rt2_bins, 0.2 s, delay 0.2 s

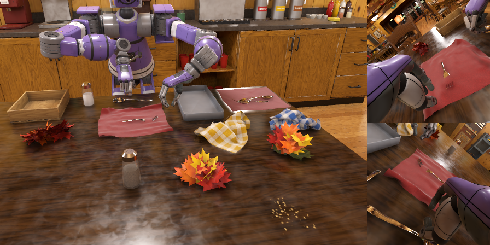R 413 -15 796, 0 -1 -100, 100 5 0, 9, tips 18 30 106, 18 64 108, 6 43 74, -10 40 66. L 638 143 838, 1 -18 -98, -10 98 -18, 12, tips 15 -33 125, 21 -60 126, 4 -60 125, -13 -61 122. Base. Camera 1669 21 1258, -89 15 -44, 17 99 0

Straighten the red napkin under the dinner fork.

0 154 131 131 129 128 125 233 128 128 128 128 128 128 128 128 128 128 128 128 129 122 121 128 128 128 223 128 128 128 128 128 128 128 128 128 128 128 128 128 128 128
